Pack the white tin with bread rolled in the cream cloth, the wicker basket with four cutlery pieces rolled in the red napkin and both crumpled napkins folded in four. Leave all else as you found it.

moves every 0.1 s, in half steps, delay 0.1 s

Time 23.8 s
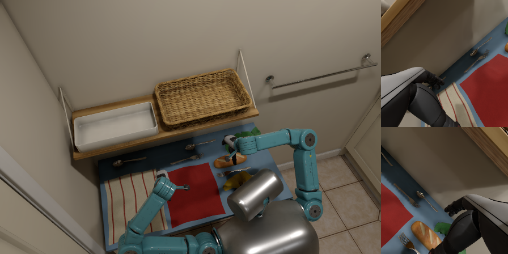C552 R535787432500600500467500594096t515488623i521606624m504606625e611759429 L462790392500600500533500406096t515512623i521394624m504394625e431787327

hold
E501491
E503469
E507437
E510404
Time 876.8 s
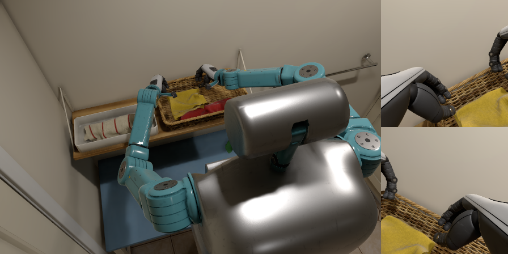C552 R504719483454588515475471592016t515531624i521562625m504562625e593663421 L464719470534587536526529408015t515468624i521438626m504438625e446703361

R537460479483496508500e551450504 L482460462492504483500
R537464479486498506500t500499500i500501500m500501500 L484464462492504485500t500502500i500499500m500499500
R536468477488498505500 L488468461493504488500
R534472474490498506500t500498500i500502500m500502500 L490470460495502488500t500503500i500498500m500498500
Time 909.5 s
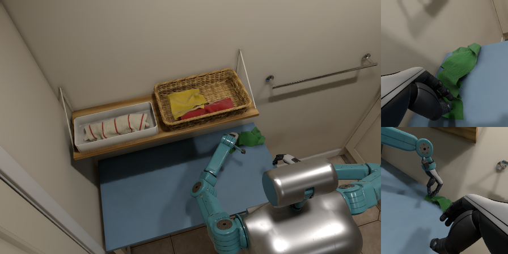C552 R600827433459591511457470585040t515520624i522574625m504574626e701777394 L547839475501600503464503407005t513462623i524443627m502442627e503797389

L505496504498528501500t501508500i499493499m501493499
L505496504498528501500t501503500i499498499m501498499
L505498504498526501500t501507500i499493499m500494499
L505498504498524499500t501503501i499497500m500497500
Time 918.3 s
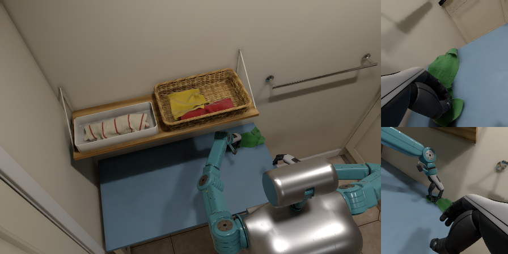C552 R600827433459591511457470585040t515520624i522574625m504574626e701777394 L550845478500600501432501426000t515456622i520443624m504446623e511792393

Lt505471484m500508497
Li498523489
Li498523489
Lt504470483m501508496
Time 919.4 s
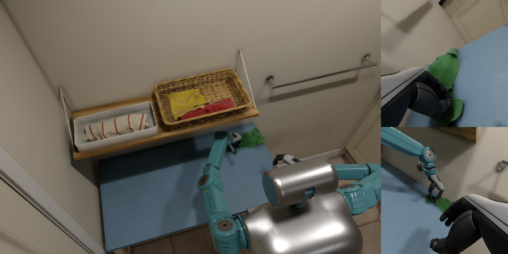C552 R600827433459591511457470585040t515520624i522574625m504574626e701777394 L550845478500600501432501426000t515456622i521445625m503449623e511792393

L500498500500500500500
L497488495498500501500
L494476490
L493466488498500501500
L492464483498498499500
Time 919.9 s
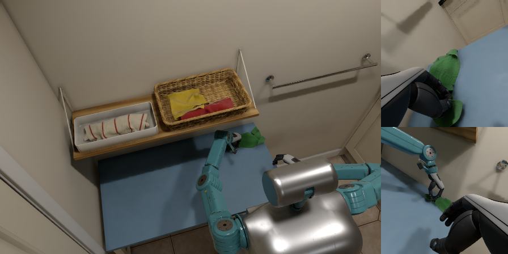C552 R600827433459591511457470585040t515520624i522574625m504574626e701777394 L549841476499600500432500426000t516456622i522445625m503449623e508792393

L490464476501498498500
L488468468503496497500
L483470456505494495500
L480472445508492494500
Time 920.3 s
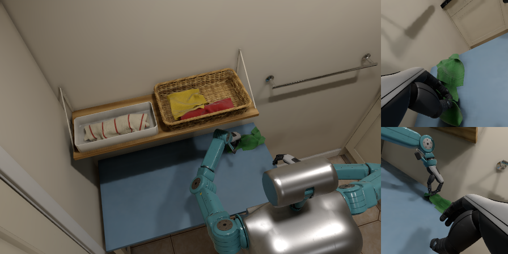C552 R600827433459591511457470585040t515520624i522574625m504574626e701777394 L547834471501600501434502425000t516456622i522445625m503449623e498796388

L479474434508490492500
L479474428509488490500
L479474426508490492500
L479474428506492493500
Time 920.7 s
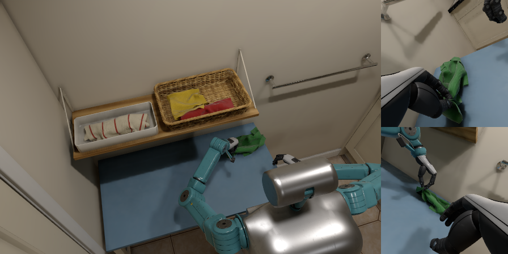C552 R600827433459591511457470585040t515520624i522574625m504574626e701777394 L542829457506599509441511420000t516456622i522445625m503449623e486804375

L482476431503492497500
L483478433502494499500
L485478436502494499500
L486480438502494499500
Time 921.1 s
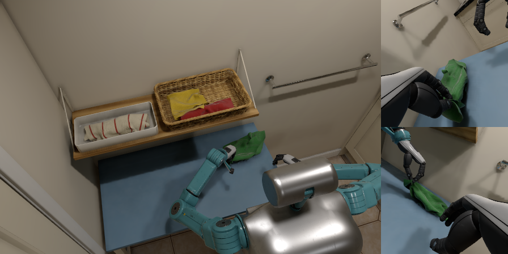C552 R600827433459591511457470585040t515520624i522574625m504574626e701777394 L539823443508599513445515418000t516455622i522445625m503449623e477806364

L489484441501496498500
L490486445500496500500
L491488452
L491488456500498500500
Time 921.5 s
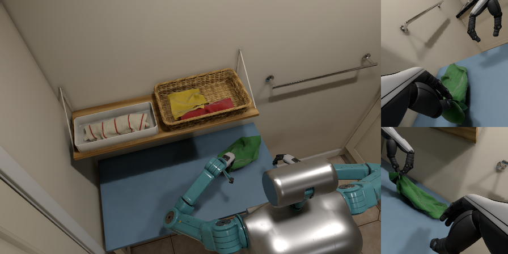C552 R600827433459591511457470585040t515520624i522574625m504574626e701777394 L536820430508599514449516416000t516455622i522445625m503449623e472807357

L491490456499498498500
L492492460
L496494476500498500500
hold
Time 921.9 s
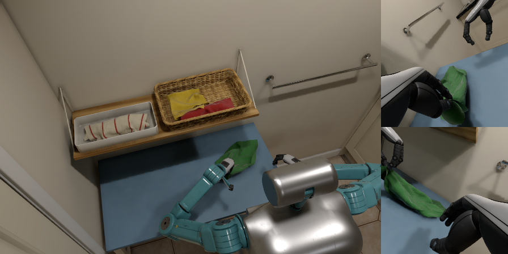C552 R600827433459591511457470585040t515520624i522574625m504574626e701777394 L534818422509599514450517415000t516455622i522445625m503449623e469806351

hold
hold
hold
R500496500 L500498500
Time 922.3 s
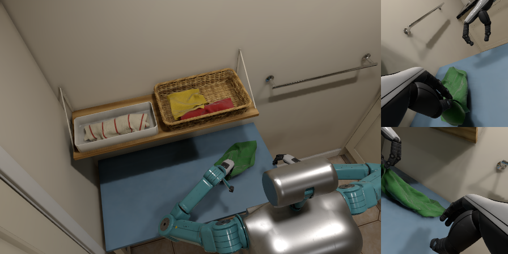C552 R600827433459591511457470585040t515520624i522574625m504574626e701777394 L534818422508599514450517415000t516455622i522445625m503449623e469806351

R500488500e500496494 L500490500e496484499
R500478500e501490488 L500476500e497470497
R501468498e500480485 L501464498e502460494
R501458498e500472485 L501456498e504456493
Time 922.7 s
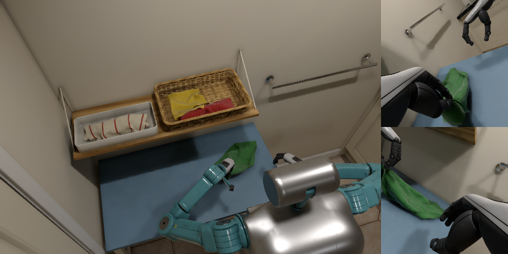C552 R600822433459591511457470585040t515520624i522574625m504574626e701774392 L534813422508599515450517415000t516455622i522445625m503449623e469801351

R500448500e500466485 L500450500e504450495
R500444500502500501500e499464487 L500444500e502448499
R500450500e499464487 L500450500e503450497
R500456500e499466489 L500456500e504452493
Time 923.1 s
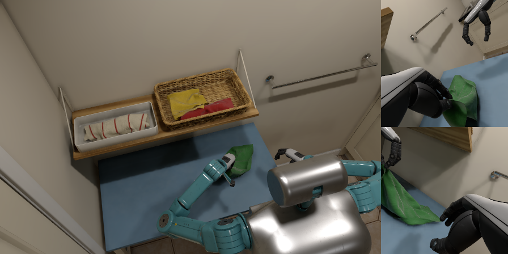C552 R600811432459591512457469585040t515520624i522574625m504574626e701767390 L535802421508599515450517415000t516455622i522445625m503449623e470790351

R500454500e499466489 L500456500e504452493
R500456500e498466491 L500458500e504454493
R500458500e498466491 L500458500e502454492
R500458500e498466491 L500458500e502454494
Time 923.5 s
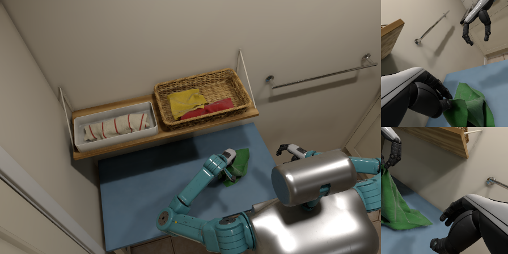C552 R600801433459590512457469585040t515520624i522574625m504574626e701760387 L535793421508599514450517415000t516455622i522445625m503449623e470780349

R500460500e498468491 L500458500e504456495
R500460500e498468491 L500460500e504456495
R500458500e498468491 L500458500e504456495
R500458500e498468493 L500458500e504456495
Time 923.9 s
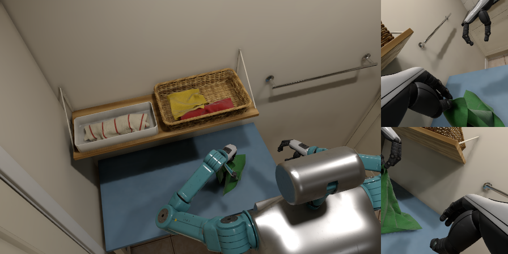C552 R600793433459590512457469585040t515520624i522574625m504574626e701753386 L534784421508599514450517415000t516455622i522445625m503449623e471771348

R500462500e498468493 L500460500e504456495
R499460502e496468493 L500462500e504456495
R499458502498500499500e496468491 L500460500e504456495
R500458500e496468491 L500458500e503454497
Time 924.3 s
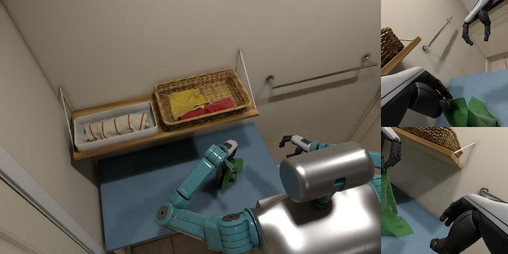C552 R600783433459591511457470585040t515520624i522574625m504574626e700746384 L534774421508599514450517415000t516455622i522445625m503449623e472761347

R500460500e497470489 L500460500e503456497
R500466500e497474487 L499466502e504458495
R500476500e496482486 L499476502e504466493
Re497496489 L500488500
